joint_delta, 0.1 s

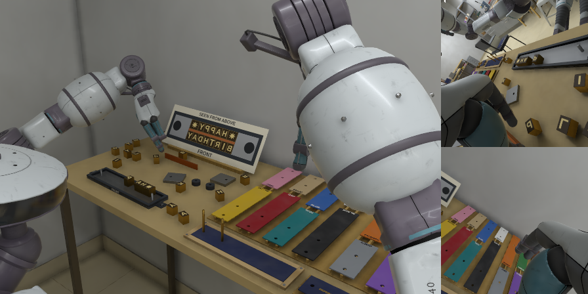R joints 163 62 -62 109 -88 110 -133, 651 -321 286, 0 0 -100, 100 0 0, 119, tips 21 -14 152, 30 130 154, 6 130 155. L joints 135 50 -62 71 125 -103 -95, 856 333 58, 25 -23 -94, 54 84 -6, 18, tips 22 -31 154, 23 -85 155, 9 -54 93. Torso joints 78. Base. Camera 25 -616 562, 71 59 -38, 64 -77 1

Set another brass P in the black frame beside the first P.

L475524525532508539463500t500500500i500500500m500500500 B500500500
